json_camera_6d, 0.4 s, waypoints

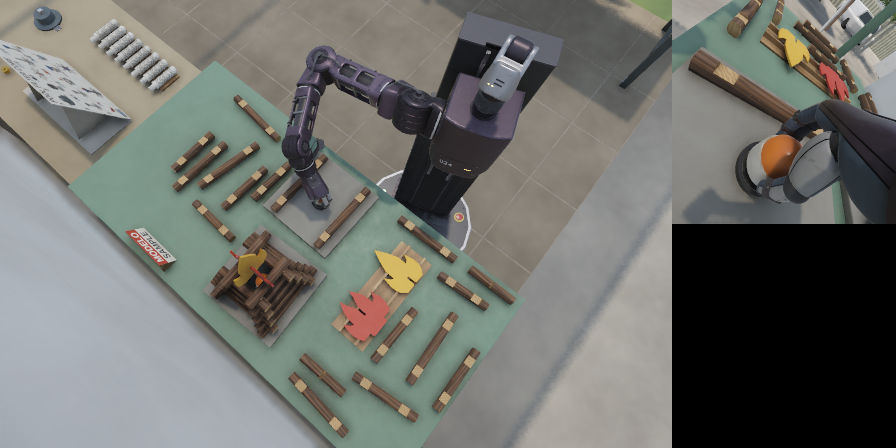R -47 -89 1258, 0 32 95, 56 79 -26, 43, tips 13 10 105, 21 66 105, 5 66 105, -9 36 47, -18 35 43. Base. Camera 1225, 0 -31 -95
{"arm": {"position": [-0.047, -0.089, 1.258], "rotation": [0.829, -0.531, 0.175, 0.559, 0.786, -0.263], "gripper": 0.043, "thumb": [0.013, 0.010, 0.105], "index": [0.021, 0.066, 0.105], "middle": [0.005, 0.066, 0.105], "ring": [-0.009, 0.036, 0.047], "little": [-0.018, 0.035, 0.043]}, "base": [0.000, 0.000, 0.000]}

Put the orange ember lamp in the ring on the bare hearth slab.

{"arm": {"position": [-0.048, -0.088, 1.257], "rotation": [0.829, -0.530, 0.175, 0.559, 0.787, -0.263], "gripper": 0.029, "thumb": [0.015, 0.034, 0.100], "index": [0.019, 0.053, 0.103], "middle": [0.005, 0.054, 0.102], "ring": [-0.009, 0.036, 0.047], "little": [-0.018, 0.035, 0.043]}, "base": [0.000, 0.000, 0.000]}
